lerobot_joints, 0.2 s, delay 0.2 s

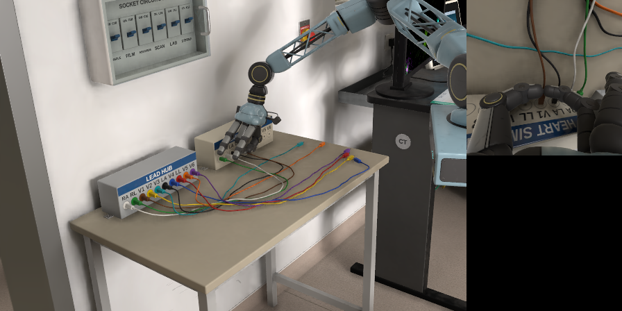R joints 64 72 56 88 -53 46 -69, 759 -302 35, 19 23 -95, 27 92 28, 0, tips 0 -14 157, 30 116 164, 0 8 159, -30 115 165. Torso joints 571. Base. Camera 259 1490 799, 27 -88 -38, -96 -27 -6
{"j1.pos": 63.8, "j2.pos": 72.0, "j3.pos": 56.4, "j4.pos": 88.3, "j5.pos": -52.7, "j6.pos": 45.9, "j7.pos": -69.2, "grip.pos": 0, "thumb_x.pos": 0.0, "thumb_y.pos": -14.0, "thumb_z.pos": 157.4, "index_x.pos": 30.3, "index_y.pos": 116.4, "index_z.pos": 163.8, "middle_x.pos": 0.0, "middle_y.pos": 8.3, "middle_z.pos": 159.0, "ring_x.pos": -30.3, "ring_y.pos": 115.1, "ring_z.pos": 164.9, "t1.pos": 570.8, "forward.pos": 0.0, "left.pos": 0.0, "turn_left.pos": 0.0}

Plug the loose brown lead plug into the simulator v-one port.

{"j1.pos": 63.5, "j2.pos": 72.1, "j3.pos": 56.5, "j4.pos": 87.5, "j5.pos": -52.7, "j6.pos": 45.8, "j7.pos": -69.6, "grip.pos": 0, "thumb_x.pos": 0.0, "thumb_y.pos": -8.2, "thumb_z.pos": 154.3, "index_x.pos": 30.3, "index_y.pos": 106.9, "index_z.pos": 170.2, "middle_x.pos": 0.0, "middle_y.pos": -0.9, "middle_z.pos": 154.0, "ring_x.pos": -30.3, "ring_y.pos": 104.3, "ring_z.pos": 171.7, "t1.pos": 570.6, "forward.pos": -0.2, "left.pos": 0.0, "turn_left.pos": 0.0}
